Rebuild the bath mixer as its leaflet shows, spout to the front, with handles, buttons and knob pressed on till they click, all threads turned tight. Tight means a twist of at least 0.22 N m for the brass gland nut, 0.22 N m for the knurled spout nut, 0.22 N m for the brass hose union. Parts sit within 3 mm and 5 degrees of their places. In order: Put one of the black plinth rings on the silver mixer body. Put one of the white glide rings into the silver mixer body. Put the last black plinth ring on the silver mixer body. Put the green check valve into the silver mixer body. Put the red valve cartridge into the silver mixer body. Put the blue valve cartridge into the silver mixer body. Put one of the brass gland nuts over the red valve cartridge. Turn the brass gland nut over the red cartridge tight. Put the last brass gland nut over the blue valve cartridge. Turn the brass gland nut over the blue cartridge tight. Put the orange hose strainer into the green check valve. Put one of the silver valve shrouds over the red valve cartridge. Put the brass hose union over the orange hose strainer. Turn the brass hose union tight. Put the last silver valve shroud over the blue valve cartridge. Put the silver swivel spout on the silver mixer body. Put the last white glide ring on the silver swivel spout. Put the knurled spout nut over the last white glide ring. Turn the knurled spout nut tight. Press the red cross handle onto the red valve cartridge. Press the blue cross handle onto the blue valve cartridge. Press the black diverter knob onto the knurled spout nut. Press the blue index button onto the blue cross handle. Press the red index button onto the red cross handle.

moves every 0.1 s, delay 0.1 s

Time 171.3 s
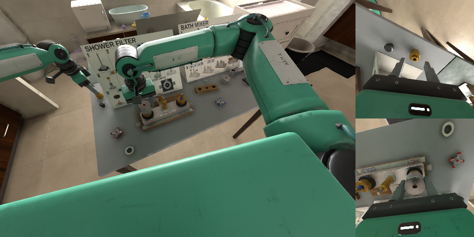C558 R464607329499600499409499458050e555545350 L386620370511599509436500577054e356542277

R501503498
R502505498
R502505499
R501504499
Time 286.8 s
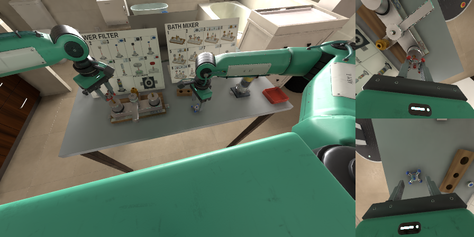C558 R524621346500600500459500591060e616555334 L426599338500600500448500414030e356535276

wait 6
L501501499
L501503499500501501500
L501504499
L501504500500501501500
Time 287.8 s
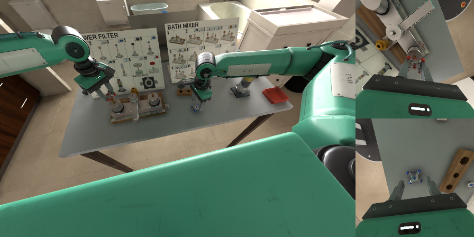C558 R524621346500600500459500591060e616555334 L426600338500600500448500415030e357535276

L501504500
L501504499
L501504499
L500504499
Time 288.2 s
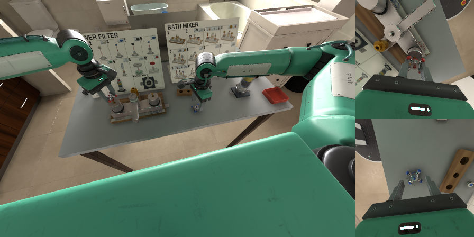C558 R524621346500600500459500591060e616555334 L426602338499600500447499415030e357536277

L500505499
L500505499
L500504499
L500504499
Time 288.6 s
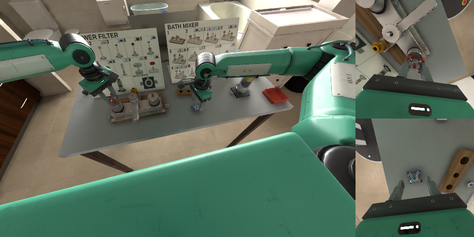C558 R524621346500600500459500591060e616555334 L426605338499600500447499415030e357537277

L501504499
L500505499
L500506499
L500508499
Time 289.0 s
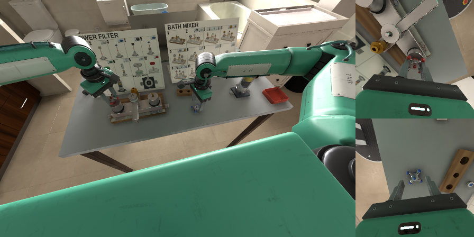C558 R524621346500600500459500591060e616555334 L426606339499600500447500415030e357538278

L500510499
L500500500500500500500
L500499499
hold
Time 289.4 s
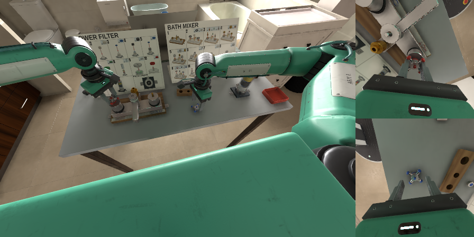C558 R524621346500600500459500591060e616555334 L426606339499600500447499415030e357538278

hold
hold
hold
R500509499 L500499499499500500500
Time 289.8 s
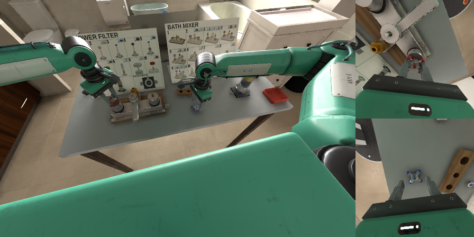C558 R524621346500600500459500591060e616555334 L426606338499600500447500415030e357538278

R500518498500501500500
R500522498
R500517498
R501510498
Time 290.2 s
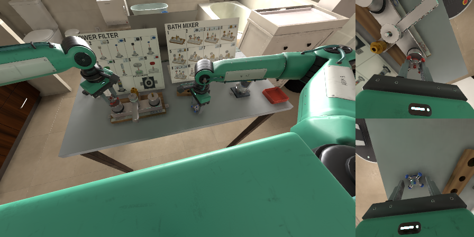C558 R524628345500600500460500592060e616558334 L426606338499600500447499415030e357538278

R500503499
hold
R500499499500500500460
R500499499500500500460
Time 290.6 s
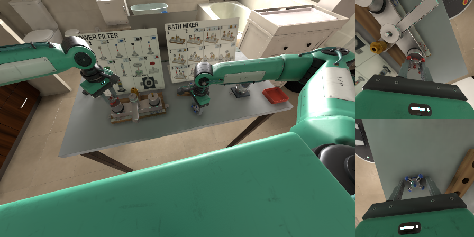C558 R524630345500600500460500592060e615559334 L426606338499600500447499415030e357538278

R500499499500500500460
R500499499500500500463
hold
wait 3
L500499499500500500511
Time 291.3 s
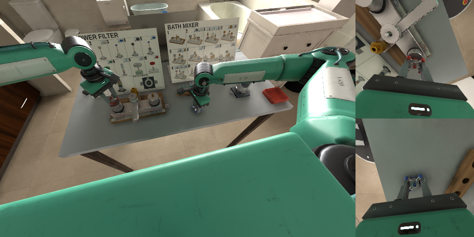C558 R524629345500600500460500592030e615559334 L426606338499600500447499415030e357538278

hold
hold
hold
R500494500 L501493498
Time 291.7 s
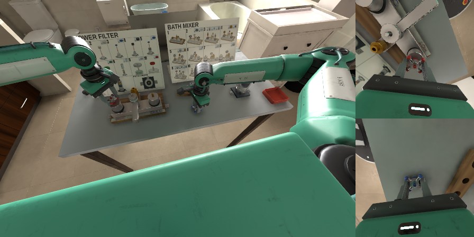C558 R524629345500600500460500592030e615559334 L426606338499600500447499415041e357538278

R498483500501500500500 L501482498
R490472500501497500500 L498470500500499499500
R477464500500492500500 L494460502500498498500
R467461501500488500500e469480518 L482463508499496498500e498487492
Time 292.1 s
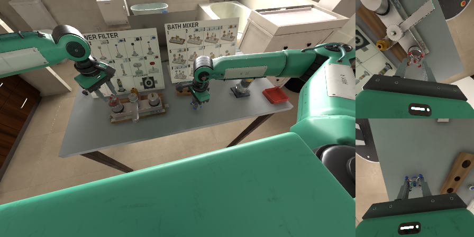C558 R521622346500600500457500590030e614557335 L425597339500600500448500415041e356536277

R462462501500486500500 L467479517499493498500e496493491
R461463501500486500500 L456493523499491498505
R460464501500486500500 L453498525499491498500
R459465502500486500500 L453499525500492498500
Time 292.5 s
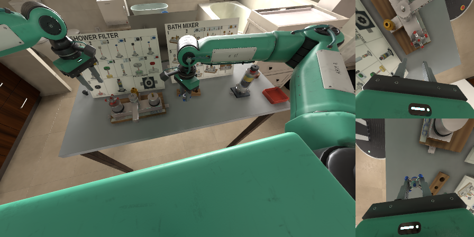C558 R504604346500600500438500579030e597547344 L409589348503600498458500409046e354534272

R458469501500485500500 L454499524500492498500
R456475501500485500500 L454499524500492499500
R452482502500486501500 L454499525500492499500
R451492503500487501500e450494508 L454500526500492499500e506502510
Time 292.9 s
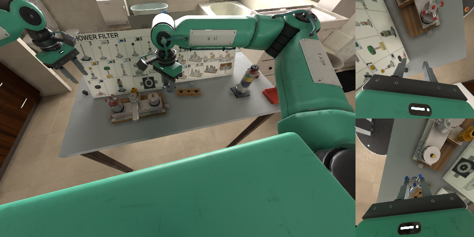C558 R487594347501600500424501565030e583543348 L392589357506600498468500405046e353536271

R453501502501487501500 L454501526499492498500e508502513
R466508501501490500500 L458504523500492498500
R484514500 L464510520500492499500
R497512500 L472517516500492499500
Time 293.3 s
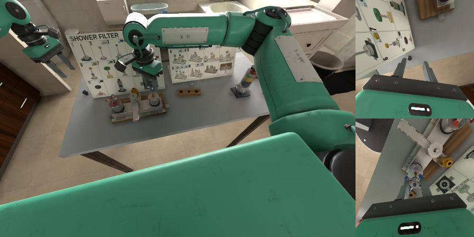C558 R470597348501600500415501552030e563542350 L371592369511599498481500402046e357539277

R502506499 L483521512500493499500
R502501499500500501500 L490525506500495500500
L496528503500495500500
L499529501500495499500e502513503
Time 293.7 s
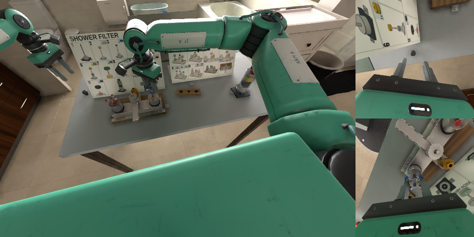C558 R470598348500600500415500552030e563543350 L365601372512599498489499401046e358543279

L501530500501495499500e501512504
L501529499501496499500
L502529499500496499500
L502526499
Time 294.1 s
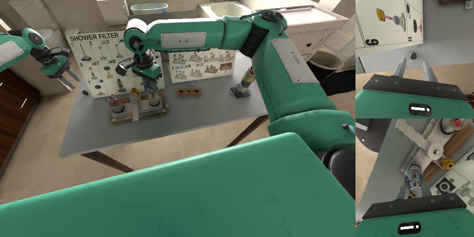C558 R470598348500600500415500552030e563543350 L365614373514599499495500400046e357548279

L502520499
L501513499
L501505499
L501500499
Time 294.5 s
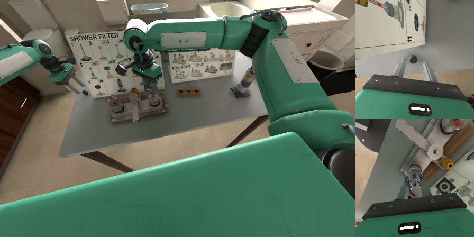C558 R470598348500600500415500552030e563543350 L365623373514599499497500400046e357553280

L501499499
hold
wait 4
R503499499 L502498499
hold
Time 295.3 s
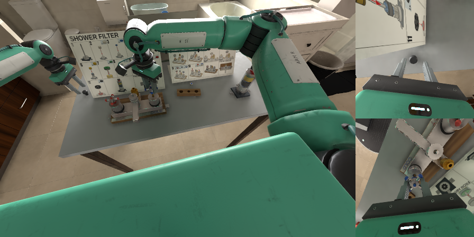C558 R470598348500600500415500552030e563543350 L365623373514599499497500400046e357553280

L502498499
L502498499
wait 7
R501501499
R500503499
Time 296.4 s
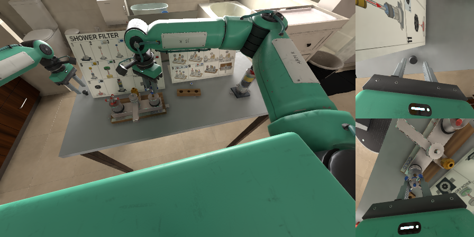C558 R470598348500600500415500552030e564543350 L365623373514599499497500400046e357553280

R500504499500499500500
R501504499
R501505499
R501505499
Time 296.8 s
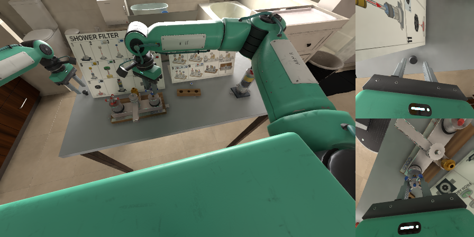C558 R470600348500600500414500552030e563544350 L365623373514599499497500400046e357553280

R501505499
R501504499
R502505499
R502505499
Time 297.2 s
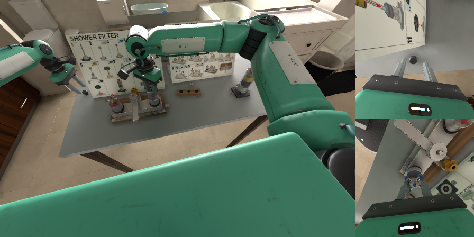C558 R470602348500600500414500552030e563546351 L365623373514599499497500400046e357553280

R501505499
R501504500
R501506500
R501508500
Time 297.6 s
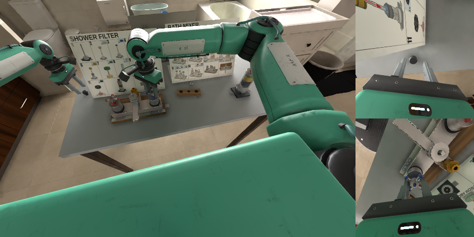C558 R470604348500600500414500552030e563547351 L365622373514599499497500400046e357553280

R501510500
R501512500
R501499500
hold
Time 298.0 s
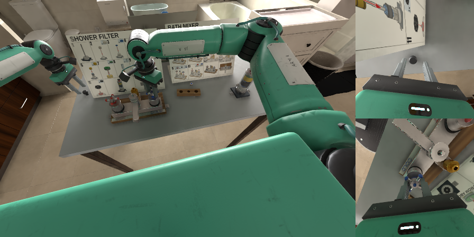C558 R470605349500600500414500552030e563547351 L365623373514599499497500400046e357553281

hold
hold
hold
hold
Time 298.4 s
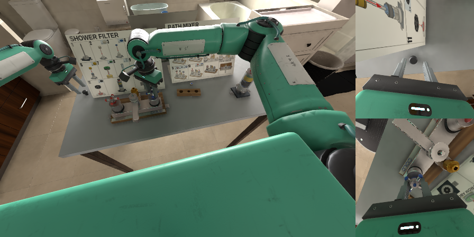C558 R470604348500600500414500552030e563547351 L365622373514599499497500400046e357553280

R501499499 L501506501
L502513502
L502516502
L501512500
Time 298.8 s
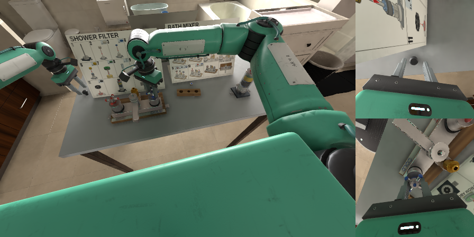C558 R470604348500600500414500552030e563547351 L365626373514599499497500400046e358554281

L501506499
hold
L501499499
L501499499500500500460
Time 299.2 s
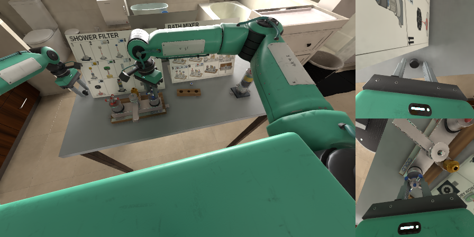C558 R470604348500600500414500552030e563547351 L365629373514599499497500400046e358556281

L501499499500500500460
L501498499500500500464
hold
hold
hold
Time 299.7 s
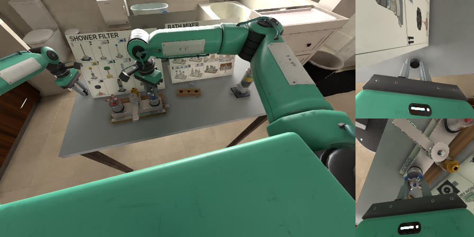C558 R470604348500600500414500552030e563547351 L365629373514599499497500400025e358556282

hold
hold
R501499499500500500511
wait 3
R501493500 L502493500
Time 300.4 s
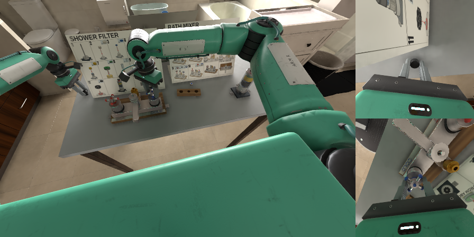C558 R470604348500600500414500552041e563547351 L365629373514599499497500400025e358556281

R501481499 L502484499
R507473504500498500500 L501474499501502500500
R518471513500494500500 L501468498501505500500
R529479524499490500500 L502466498500507500500e503484503
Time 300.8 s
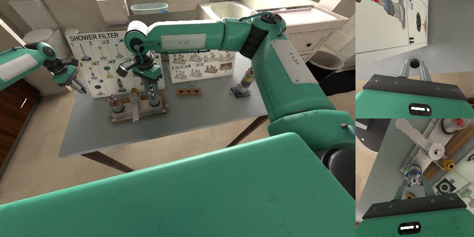C558 R472597350500600500413500550041e566542350 L365622374515599500495501400025e358553280

R537491532499486500500 L502466499499509501500
R541502536500484500497 L502466499500510501500
R541509536500484500500 L502466498500510500500
R539515533500484500500 L502466497500510500500
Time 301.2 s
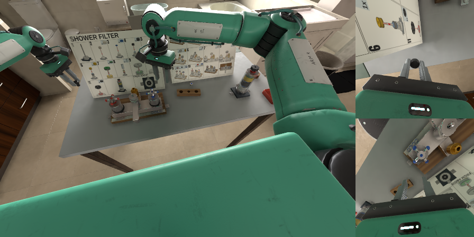C558 R484594362500600500406500534038e577543349 L366610373514599498483500401025e358548281

R538520532500484500500 L504467497500511500500
R537525532500484500500 L510469495500512500500
R536529531501484500500 L516470493500514501500
R535530529501484500500 L525475490500515501500e503486501
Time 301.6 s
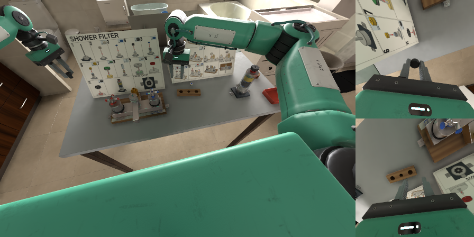C558 R502603378500600499400500508038e591551346 L368595372513599496465501406025e358542280

R535530529500484500500 L536479486499517500500
R534530529500484500500e511513496 L546486482499518500500
R531530527501485500500e508510497 L551494480500518500500
R524528520501488500500 L554498479500518500500
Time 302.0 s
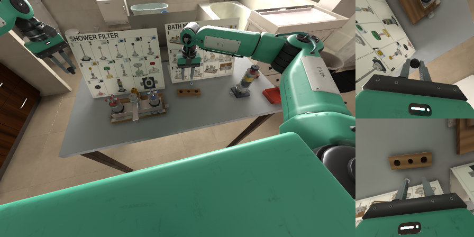C558 R516617390500600499401500484038e597556344 L384588366511599492443500418025e358537278

R513521510 L555499479499517499500
R504514503 L556499480499517499500e507497509
R500507499 L555500480500517500500e509495511
L554500479500518500500e511495513
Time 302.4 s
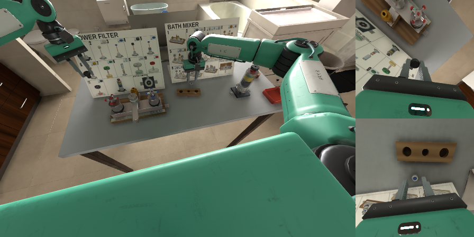C558 R521625395500600500403500477038e598559343 L407587358509599489424500435025e360536280

L554500479500518500500
L554500480500517499500
L555500480499517499500
L553501480499517500500
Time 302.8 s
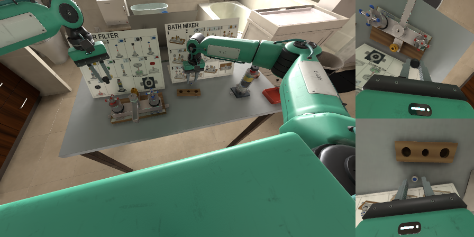C558 R520625395500600500403500477038e598559343 L426588351506599488411500454025e363535285

L550503481500516500500e521498521
L539507485500513500500e518498517
R500499499 L521513492
L506514497
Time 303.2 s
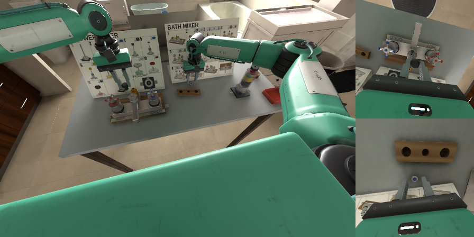C558 R520625395500600500403500477038e598559343 L448590343502599486403499477025e372534294

hold
hold
hold
hold
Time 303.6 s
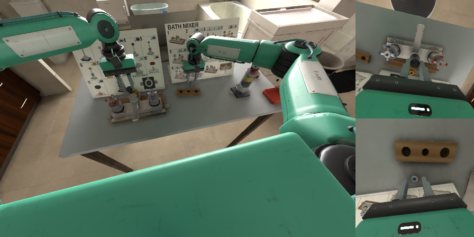C558 R520626395500600500403500477038e598559343 L448593343503599486403499477025e372536294

L500500499
L499500499
R499499499 L498501499
L498501499
